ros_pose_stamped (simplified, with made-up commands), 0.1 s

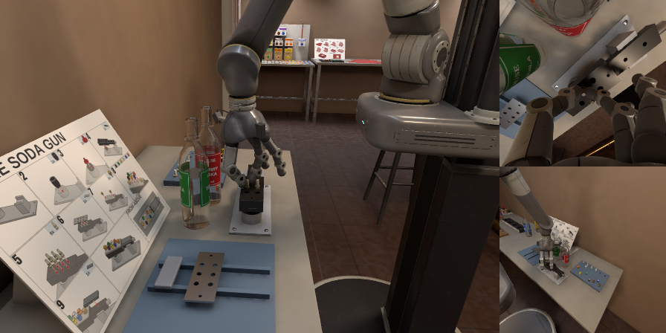R 429 146 108, -5 -6 -100, -61 -79 8, 3, tips 0 -13 175, 30 95 176, 0 14 177, -30 94 176. Base. Camera 298 879 451, 15 -91 -39, -98 -17 2
pose: {position: {x: 0.4293, y: 0.1463, z: 0.1082}, orientation: {x: 0.946, y: -0.322, z: -0.015, w: 0.038}}
gripper: {position: 0.0034}
thumb: {thumb_x: 0.0000, thumb_y: -0.0129, thumb_z: 0.1748}
index: {index_x: 0.0303, index_y: 0.0948, index_z: 0.1760}
middle: {middle_x: 0.0000, middle_y: 0.0138, middle_z: 0.1771}
ring: {ring_x: -0.0303, ring_y: 0.0943, ring_z: 0.1761}
base: {forward: 0.0000, left: 0.0000, turn_left: 0.000}

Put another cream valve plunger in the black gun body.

pose: {position: {x: 0.4294, y: 0.1464, z: 0.1121}, orientation: {x: 0.946, y: -0.323, z: -0.015, w: 0.038}}
gripper: {position: 0.0080}
thumb: {thumb_x: 0.0000, thumb_y: -0.0163, thumb_z: 0.1748}
index: {index_x: 0.0303, index_y: 0.0949, index_z: 0.1759}
middle: {middle_x: 0.0000, middle_y: 0.0163, middle_z: 0.1771}
ring: {ring_x: -0.0303, ring_y: 0.0944, ring_z: 0.1761}
base: {forward: 0.0002, left: 0.0000, turn_left: 0.000}
